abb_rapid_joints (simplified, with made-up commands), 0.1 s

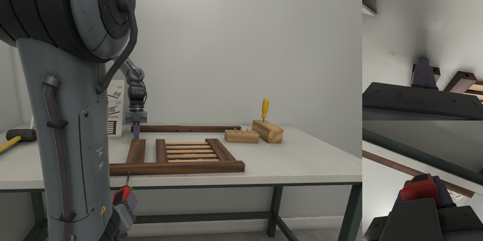R joints -29 21 -46 50 -12 59 129, 11 -84 4, 53 82 -23, -78 36 -51, 46. L joints 5 61 -64 92 -37 -18 -17, 191 337 20, -8 -21 -97, 92 -39 1, 0. Torso joints 655. Base. Camera -111 -556 349, 50 83 -25, 86 -51 4
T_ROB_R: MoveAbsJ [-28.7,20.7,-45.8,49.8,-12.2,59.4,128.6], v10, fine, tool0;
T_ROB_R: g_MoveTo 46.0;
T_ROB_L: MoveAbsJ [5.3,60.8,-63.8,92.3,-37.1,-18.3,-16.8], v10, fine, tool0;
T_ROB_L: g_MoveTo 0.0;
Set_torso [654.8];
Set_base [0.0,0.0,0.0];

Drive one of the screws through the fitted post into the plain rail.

T_ROB_R: MoveAbsJ [-29.0,21.5,-45.5,49.7,-13.0,60.2,129.1], v40, fine, tool0;
T_ROB_R: g_MoveTo 36.2;
T_ROB_L: MoveAbsJ [5.7,62.2,-63.2,92.8,-38.7,-15.8,-16.7], v60, fine, tool0;
T_ROB_L: g_MoveTo 0.1;
